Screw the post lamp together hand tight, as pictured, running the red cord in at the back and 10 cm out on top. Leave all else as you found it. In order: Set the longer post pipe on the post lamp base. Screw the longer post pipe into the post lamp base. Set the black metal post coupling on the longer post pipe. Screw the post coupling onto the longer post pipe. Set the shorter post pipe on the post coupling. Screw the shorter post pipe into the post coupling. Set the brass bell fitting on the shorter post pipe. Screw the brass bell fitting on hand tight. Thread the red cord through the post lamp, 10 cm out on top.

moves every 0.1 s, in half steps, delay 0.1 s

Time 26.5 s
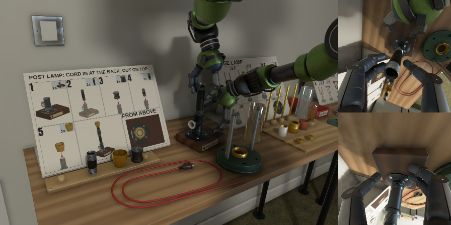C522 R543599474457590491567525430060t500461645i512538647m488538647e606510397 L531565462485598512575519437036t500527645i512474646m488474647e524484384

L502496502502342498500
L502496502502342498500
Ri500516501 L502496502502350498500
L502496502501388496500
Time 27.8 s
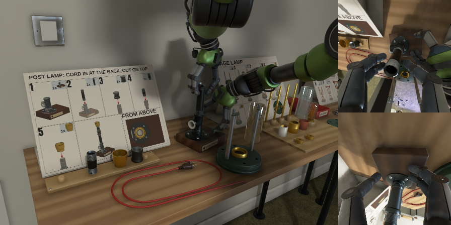C522 R543599474457590491567525430060t500461645i512538647m488538647e606510397 L532564462485599491584517551034t500527645i512475646m488475647e523495372

L500500500500504500500t500495500i500504500m500505500
L500500500500506500500t500495500i500504500m500505500
Li500504500
L500500500500504500500t500498499i500502499m500502499
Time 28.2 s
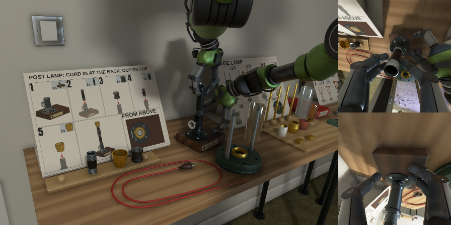C522 R543599474457590491567525430060t500461645i512538647m488538647e606510397 L532564462485599492585517549023t500521645i512480646m488481647e523495373

L500500498500512500500t500491496i500506498m500507497
L500500498500546502500t500485493i500510496m500511495
L499500496498586502500t500485494i500511497m500512496
L499500496498622500500t500484493i500511496m500512496
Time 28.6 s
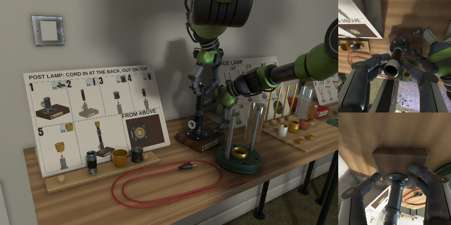C522 R543599474457590491567525430060t500461645i512538647m488538647e606510397 L532564462484599493589517543018t500518644i512482646m488484646e523494373

L499498494498644500500t500483493i500512496m500513496
L499498494500654498500m500512495
Ri500516501 L497498495500658498500t500484494i500511496
L497498495498660498500m500511496
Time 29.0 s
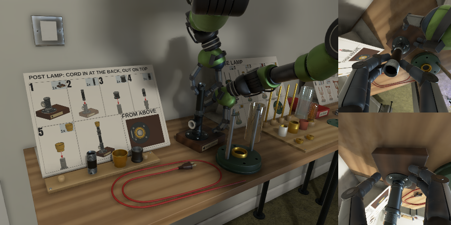C522 R543599474457590491567525430059t500461645i512538647m488538647e606510397 L532564462482598505595519476016t500518644i512483646m488485646e523489379

L495498497498660498500
L495498497496660501500
Ri500517501 L496498499496660501500t500485494i500510496m500510496
L496498499496660501500
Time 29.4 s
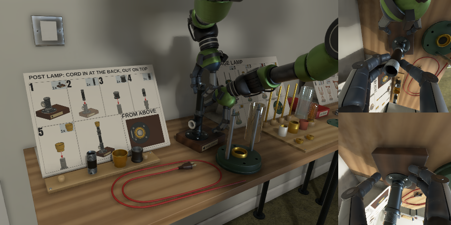C522 R543599474457590491568525431059t500461645i512538646m488538647e606510397 L531564461492598517545519413016t500518644i512483646m488485646e525483385

L496498499498660500500
L496498501498662502500
L496498501498662502500
L497498503498662502500
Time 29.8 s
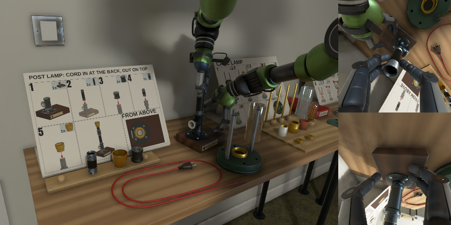C522 R543599474457590491568525431060t500461645i512538646m488538647e606510397 L531564462507598517464519409017t500518644i512483645m488485646e527481386

L498498502498660502500
L498498502501660504500
L500498502501662504500
L500498502503662503500
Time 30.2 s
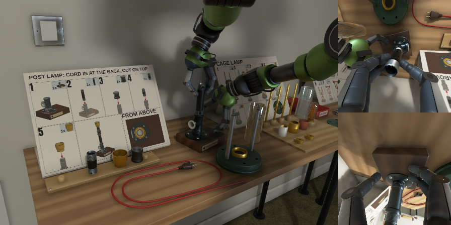C522 R543599474457590491568525431060t500461645i512539646m488538647e606510397 L531564462518598505407519468017t500518644i512483645m488485646e529487381

L502498502500662502500
Ri500515501 L502498502502662502500
L502498502502660502500
L502500502502660502500
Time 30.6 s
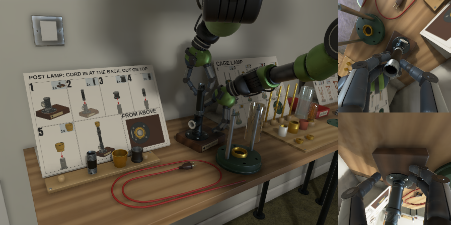C522 R543599474457590491567525430060t500461645i512539646m488538647e606510397 L531564462516598490415519549017t500518644i512483645m488485646e529493374

L502500502502652502500
L502498502504614501500
hold
L500498500
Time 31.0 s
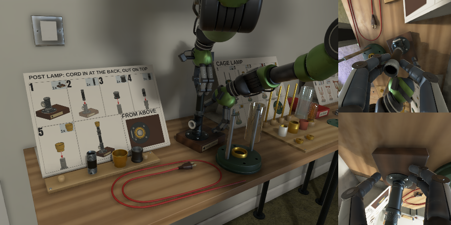C522 R543599474457590490567525430060t500461645i512539646m488538647e606510397 L531565462504598482476518595017t500518644i512483645m488485646e527497370

Ri500515502
hold
hold
L498498500500496500500t500488496i500508497m500508497
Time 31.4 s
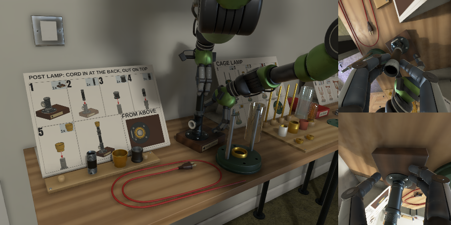C522 R543599474457590491567525430060t500461645i512538646m488538647e606510397 L531565463502599483488517598017t500518644i512483645m488485646e526498369

L498498498500486500500t500496499i500503499m500503499
L498498498500446498500t500501500i500499500m500499500
L497498497500404498500t500502500i500498500m500498500
L497500497500368500500t500503500i500497500m500497500
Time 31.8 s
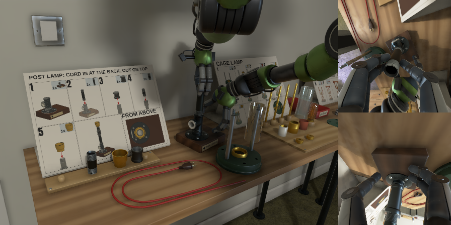C522 R543599474457590491567525430059t500461645i512538646m488538647e606510397 L531564462505598483475517595020t500520645i512482646m488483646e527497369

L497500497500352500500t500503500i500496500m500496500
L498500498500344502500t500506500i500494500m500493500
L495500497500342502500t500506501i500495501
L496498499501342504500i500496501m500495501
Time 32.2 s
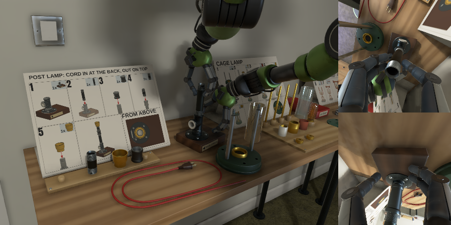C522 R543599474457590491567525430059t500461645i512538646m488538647e606510397 L531565462516598491415519550030t500525645i512477646m488478646e528495372

L497498497501342504500t500501501
L497498497498342502500i500498500
Ri500516502 L499498496498342502500t500499500i500499500
L499498496498342500500
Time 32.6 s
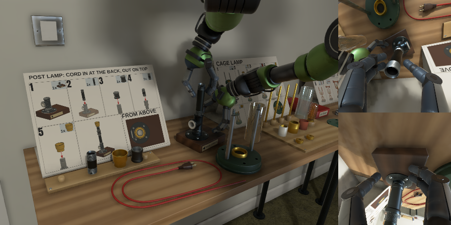C522 R543599474457590491567525430060t500461645i512538646m488538647e606510397 L531565462517598506407518469036t500528646i512474646m488474647e529489379

L501498496498342500500
L501498496498342500500
L501498494498342500500
L501498496498342500500
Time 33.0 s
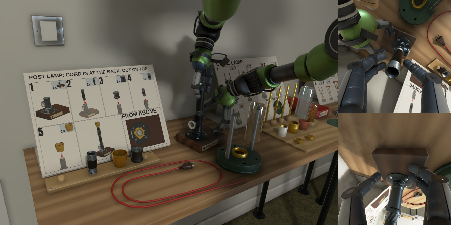C522 R543599474457590491567525430060t500461645i512538647m488538647e606510397 L532564462507598517462519409036t500527646i512474646m488474647e528482385

L501498496498342500500
L502498498498342498500
L504500499500342498500
L504500499500342498500
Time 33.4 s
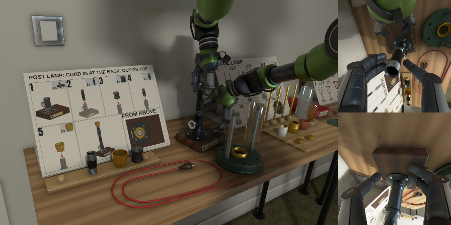C522 R543599474457590491567525430060t500461645i512538647m488538647e606510397 L532564462491598517543519412036t500527646i512474646m488474647e526481386

L504500499500342498500
L502498500499342496500
L502498502501342496500
L502500502502342498500
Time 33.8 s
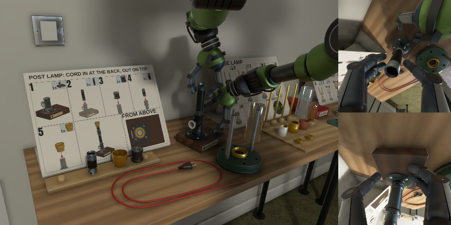C522 R543599474457590491567525430060t500461645i512538647m488538647e606510397 L531564462482598505595519474036t500527646i512474646m488474647e524487380

L502500502502348498500
L502500502502388498500
hold
hold
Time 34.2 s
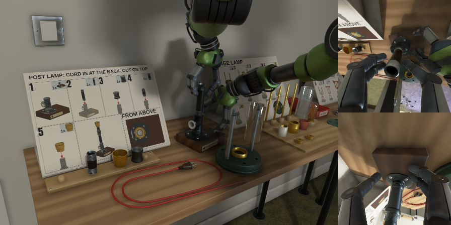C522 R543599474457590491567525430060t500461645i512538647m488538647e606510397 L532564462484598492588518545036t500527646i512474646m488474647e523494374

Ri500516501
hold
hold
Lt500495500i500504500m500505500
L500500498500502500500i500505500m500506500
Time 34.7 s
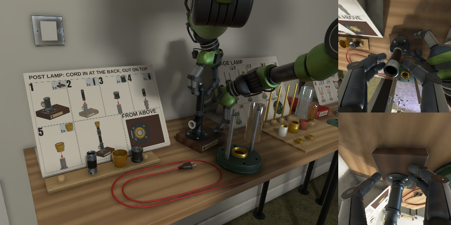C522 R543599474457590491567525430060t500461645i512538647m488538647e606510397 L532564462485598491584517551036t500527646i512474646m488474647e524495373

L500500498500504500500t500495500
Lt500495500i500505500m500506500
L500500500500504500500t500495500i500505500
L502500500500504500500t500497499i500501500m500503499
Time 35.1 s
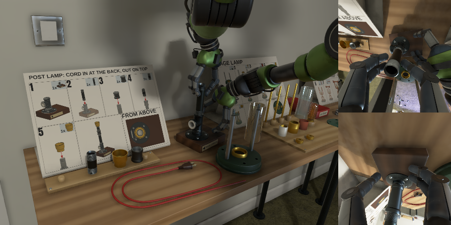C522 R543599474457590491567525430060t500461645i512538647m488538647e606510397 L532564462485598491585517550024t500521646i512479646m488480647e523495373

L500500500500504500500t500491496i500505498m500506497
L500500500500512500500t500490496i500506498m500507497
L500498498500546500500t500490496i500507497m500508497
L501498496500586500500t500487495i500509497m500511496
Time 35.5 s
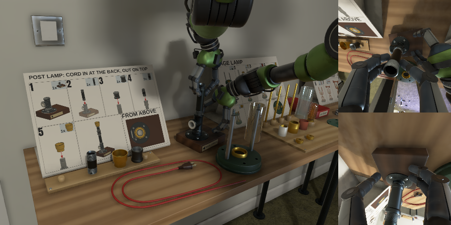C522 R543599474457590491567525430060t500461645i512538647m488538647e606510397 L532565462485598492586517547018t500518645i512482646m488483646e523495373

L501498494498622500500t500486495i500510497
L499498494498644500500t500485494i500510497m500512496
L499498494498654498500
L499498494498658498500i500509497
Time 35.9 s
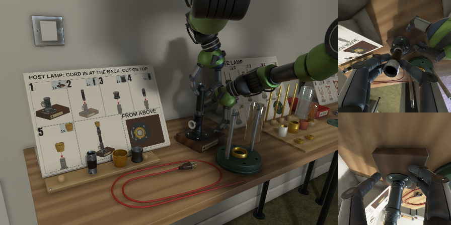C522 R543599474457590491567525430060t500461645i512538647m488538647e606510397 L532565462481598501598519496017t500518644i512484646m488484646e523491377

L497498495498660498500t500486495m500510497
L497498497498660498500
L495498497498660498500
L495498497498660500500t500487495i500508497
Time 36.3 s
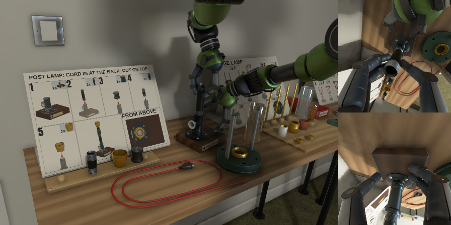C522 R543599474457590491567525431060t500461645i512538646m488538647e606510397 L532565461488598515562519424017t500518644i512484646m488484646e524484384

L496498499498660500500
L496498499497660503500t500488496i500507498m500508497
L496498501497660503500
L496498501498660502500
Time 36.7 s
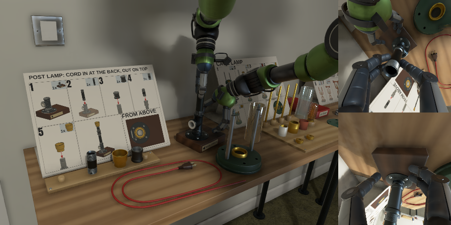C522 R543599474457590491568525431060t500461645i512538646m488538647e606510397 L531565461504598518484519403017t500518644i512484646m488484646e527481386

L497498503498662502500t500489496
L498498502500662502500
L498498502501662504500
L498498502501662504500i500506497m500507497
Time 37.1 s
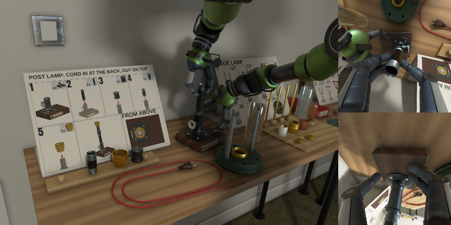C522 R543599474457590491568525431060t500461645i512538646m488538647e606510397 L531565462516598509416519449017t500519645i512484646m488484646e529485383

L501498504501660504500i500506498
L501498504500660502500
L503498503502660502500t500488496m500508497
Ri500515501 L503498503502662502500
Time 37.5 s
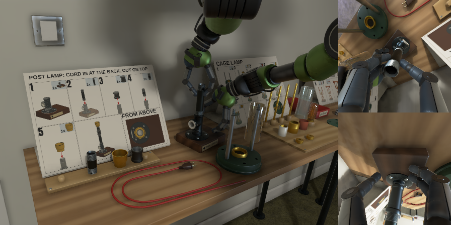C522 R543599474457590491568525430060t500461645i512539646m488538647e606510397 L531565462517598493406519530017t500519645i512484646m488484646e529492376

L504498501504662501500i500507497
L504498501504654501500
Ri500514502 L502498502504612499500
L500498502504566499500i500506498
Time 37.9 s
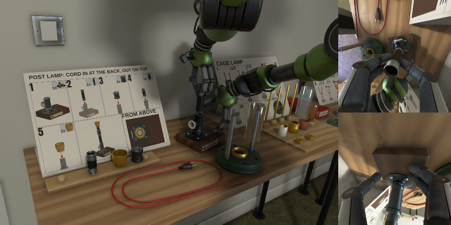C522 R543599474457590490567525430060t500461645i512539646m488538647e606510397 L531565462507598482461519590017t500519645i512484646m488485646e527497370

hold
hold
hold
L500498500
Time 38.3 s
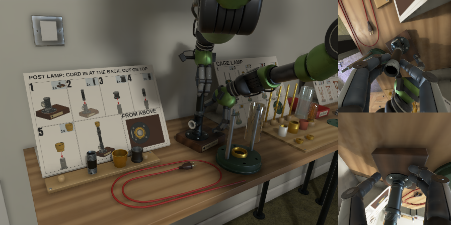C522 R543599474457590491567525430059t500461645i512538646m488538647e606510397 L531565462502598483488517598017t500518645i512483646m488484646e526498369

Lt500492497i500505498m500506498
L500498500500496500500t500497499i500502499m500502499
L500498498500486500500t500501500i500499500m500499500
L498498498500446500500t500502500i500498500m500498500
L497498497500402500500t500503500i500497500m500497500
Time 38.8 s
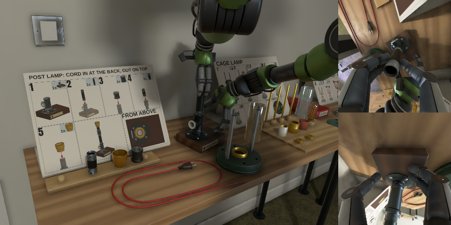C522 R543599474457590491567525430059t500461645i512538646m488538647e606510397 L531565462502599483486517598019t500519645i512482646m488483646e526498369

L497500497500368500500t500504500i500496500m500496500
L497500497500352500500t500507500i500494500m500493500
L496500499500346502500t500507500i500494500
L496500499500342502500t500503500
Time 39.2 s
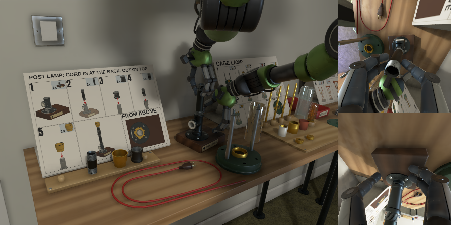C522 R543599474457590491568525430059t500461645i512538646m488538647e606510397 L531565462512598486435518574028t500524645i512478646m488478646e528496371

Ri500516502 L496498499500342502500m500498500
L497498497500342502500
L499498496498342502500
L499498496498342502500
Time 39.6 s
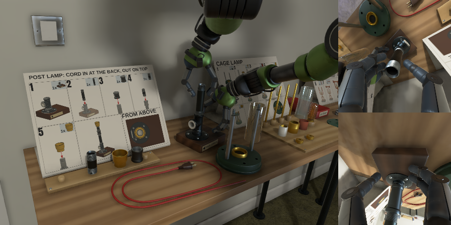C522 R543599474457590491567525430060t500461645i512538647m488538647e606510397 L531565462519598500402519500036t500528645i512474646m488474646e529490377

L499498496498342502500
L499498494498342502500
L501498494498342500500
Ri500515501 L501498494498342500500
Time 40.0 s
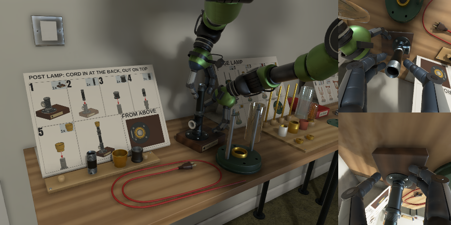C522 R543599474457590491567525430060t500461645i512538647m488538647e606510397 L531565462512598514435519426036t500528645i512474646m488474646e529483384

L501498496498342498500
L502500498498342498500
L502498500498342498500
L504498499498342498500
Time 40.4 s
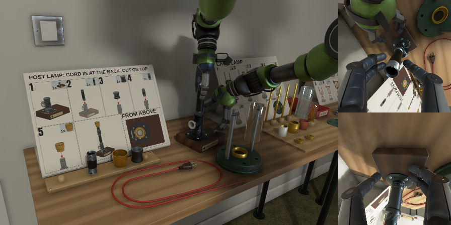C522 R543599474457590491567525430060t500461645i512538647m488538647e606510397 L532565462497598519513519403036t500528645i512474646m488474646e526481386

L504498499500342498500
L504500499500340498500
L502500500500340498500
L502500500500342498500
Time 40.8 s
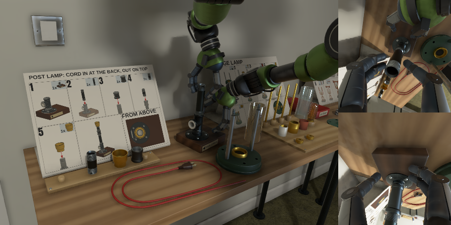C522 R543599474457590491567525430060t500461645i512538646m488538647e606510397 L532565462484598510582519445036t500528645i512474646m488474646e524486382

L502500502502342498500
L502500502502350498500
L502500502503390497500
L502498502503436497500
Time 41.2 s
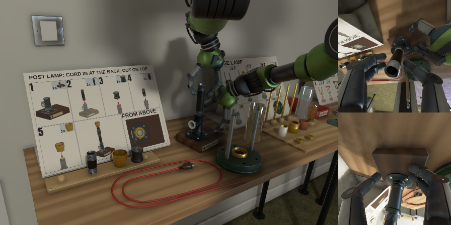C522 R543599474457590491567525430060t500461645i512538646m488538647e606510397 L531565462482598495595519525036t500528645i512474646m488474646e523492375

L502500500502472498500
L502500500
hold
hold
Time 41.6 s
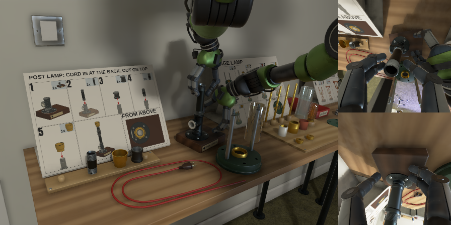C522 R543599474457590491568525431060t500461645i512538646m488538647e606510397 L532565462485598491584517551036t500528645i512474646m488474646e523495373

hold
L500500498500502500500t500497500i500503500m500504500
Lt500490500i500509500
L500500498500504500500t500496500m500504500
L500500500500504500500t500496500i500504500m500504500
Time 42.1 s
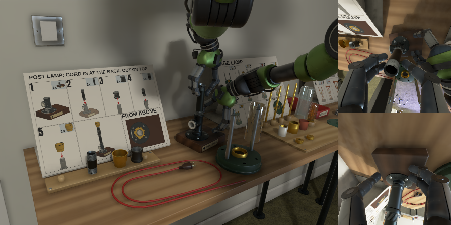C522 R543599474457590491567525430060t500461645i512538646m488538647e606510397 L532565462485598491585517550027t500522645i512479646m488477646e524495373

L500500500500504500500t500497500i500503500m500504500
L500500500500504500500m500504500
L500500500500504500500t500494498i500505499m500504499
L500500498500512500500t500487494i500511496m500509496
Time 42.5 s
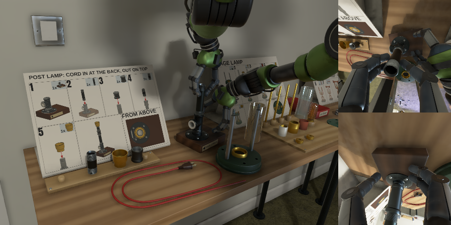C522 R543599474457590491568525430060t500461645i512538646m488538647e606510397 L532565462485598491586517549021t500520645i512482646m488482646e523495373

L500500498500546500500t500491497i500508498m500505498
L499500496500586502500t500492497i500508497m500505498
L501498494500622500500t500490496i500509497m500506498
L499498494500644500500t500488495i500510496m500507497
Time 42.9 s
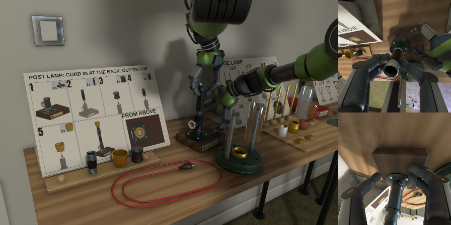C522 R543599474457590491567525430060t500461645i512538646m488538647e606510397 L532565462482598496595518524018t500518644i512483646m488483645e523493374

L499498494498654498500t500486494i500511496m500508497
L497498495498658498500t500484494i500513496m500510497
L497498495498658498500t500482493i500514495m500511497
L497498495498660498500t500482492m500511496
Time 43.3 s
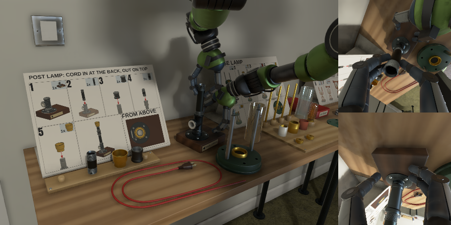C522 R543599474457590491567525430059t500461645i512538646m488538647e606510397 L532565462485598510583518447017t500518644i512484646m488484645e524487380

L495498497498660500500t500483493
L495498497498660500500t500484493i500513495m500510496
L496498499498660502500
L496498499498660502500
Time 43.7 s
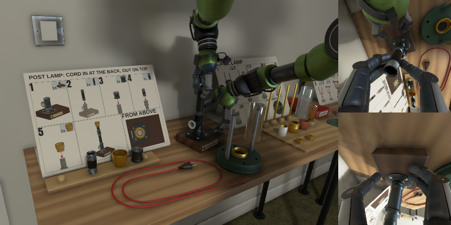C522 R543599474457590491568525431060t500461645i512538646m488538647e606510397 L531565461498598519515519403016t500518644i512484646m488484645e526481386

L496498501498660502500
L494498501498660502500
L497498503499660504500
Ri500515502 L497498503499660504500
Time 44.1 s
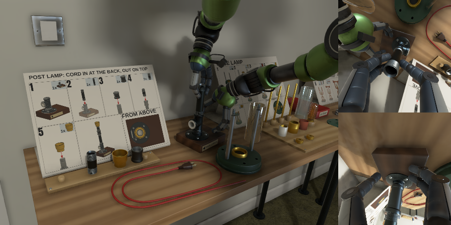C522 R543599474457590491568525431060t500461645i512538646m488538647e606510397 L531565461513598514437519425016t500518644i512484646m488484645e528482385

L499498504501662504500
L499498504501662504500
L501498504501662504500
L501498504502660502500
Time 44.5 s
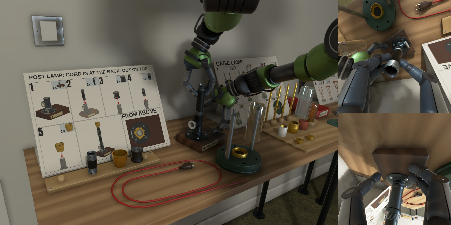C522 R543599474457590491568525431060t500461645i512539646m488538647e606510397 L531565462519598499402519499016t500518644i512484646m488484645e529489379

L503498503502660502500
L503498503502660502500
L505498503504660501500
L505498503504652501500
